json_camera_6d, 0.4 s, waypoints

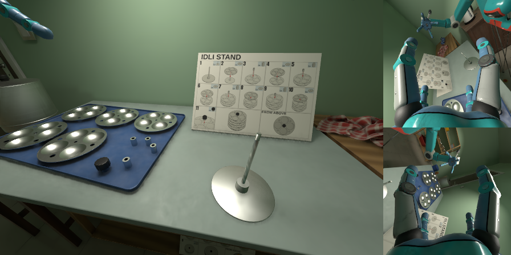R 242 -242 131, -99 13 6, -7 -82 56, 126, tips 0 -73 123, 72 0 123, 0 72 123, -72 0 123. L -196 -198 148, 97 24 2, -10 46 -88, 126, tips 0 73 123, 73 0 123, 0 -73 123, -73 0 123. Base. Head 10 31. Camera 274, 0 -86 -52
{"right": {"position": [0.242, -0.242, 0.131], "rotation": [-0.121, -0.555, -0.823, -0.074, -0.822, 0.565], "gripper": 0.126, "thumb": [0.000, -0.073, 0.123], "index": [0.072, 0.000, 0.123], "middle": [0.000, 0.072, 0.123], "ring": [-0.072, 0.000, 0.123]}, "left": {"position": [-0.196, -0.198, 0.148], "rotation": [0.215, -0.854, -0.475, -0.099, 0.464, -0.880], "gripper": 0.126, "thumb": [0.000, 0.073, 0.123], "index": [0.073, 0.000, 0.123], "middle": [0.000, -0.073, 0.123], "ring": [-0.073, 0.000, 0.123]}, "base": [0.000, 0.000, 0.000], "head": [0.167, 0.543]}

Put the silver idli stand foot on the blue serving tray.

{"right": {"position": [0.242, -0.242, 0.131], "rotation": [-0.121, -0.554, -0.824, -0.075, -0.822, 0.564], "gripper": 0.126, "thumb": [0.000, -0.073, 0.123], "index": [0.072, 0.000, 0.123], "middle": [0.000, 0.072, 0.123], "ring": [-0.072, 0.000, 0.123]}, "left": {"position": [-0.034, -0.183, 0.130], "rotation": [0.520, -0.729, -0.444, -0.233, 0.379, -0.895], "gripper": 0.126, "thumb": [0.000, 0.073, 0.123], "index": [0.073, 0.000, 0.123], "middle": [0.000, -0.073, 0.123], "ring": [-0.073, 0.000, 0.123]}, "base": [0.000, 0.000, 0.000], "head": [0.167, 0.543]}
